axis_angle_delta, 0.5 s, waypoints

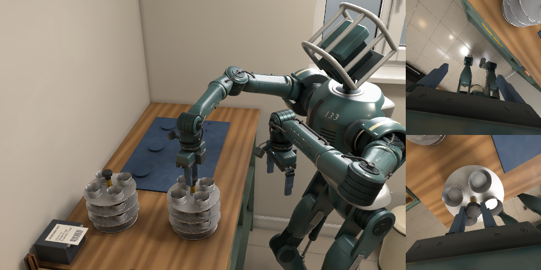R 568 -16 202, 0 -1 -100, -72 -69 0, 32. L 329 127 235, 0 0 -100, 0 -100 0, 110. Base. Camera 839 1053 1021, -24 -83 -51, -95 30 -4

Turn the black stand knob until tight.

right position: 0.0 -0.1 -0.5; rotation: -0.02 -0.01 -1.00 23.5; gripper: 0.0
left position: 0.0 0.0 0.0
base: 0.0 0.0 0.0
